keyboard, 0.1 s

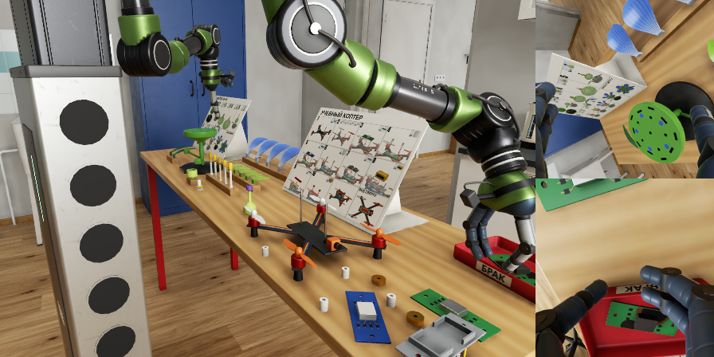R 390 301 559, 1 100 1, -32 -1 95, 32, tips 0 -25 146, 12 23 147, -12 23 146. L -167 83 1363, 21 70 69, -21 72 -66, 126, tips 0 75 145, 12 -74 147, -12 -74 147. Base. Camera 1148, 0 27 96, 100 1 0

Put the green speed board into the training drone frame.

R> a14 f3 s9 i1 e12
